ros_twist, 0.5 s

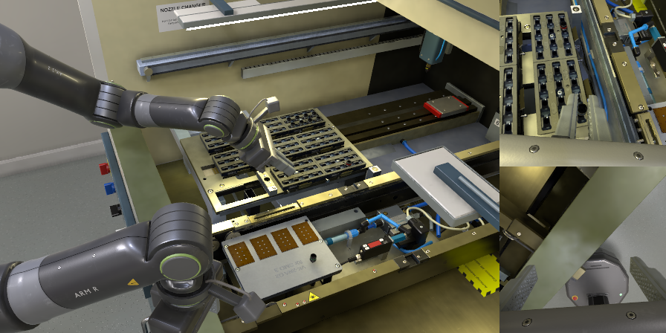R 596 65 1035, 0 0 -100, 0 -100 0, 110. L 582 535 979, 61 35 -71, 50 -87 0, 11. Camera 780 -203 1618, -28 71 -64, 93 38 1

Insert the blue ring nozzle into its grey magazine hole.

right_twist: {linear: {x: 0.001, y: 0.000, z: 0.000}, angular: {x: 0.00, y: 0.00, z: 0.00}}
right_gripper: {position: 0.110}
left_twist: {linear: {x: 0.000, y: 0.000, z: -0.018}, angular: {x: 0.00, y: 0.00, z: 0.00}}
left_gripper: {position: 0.000}
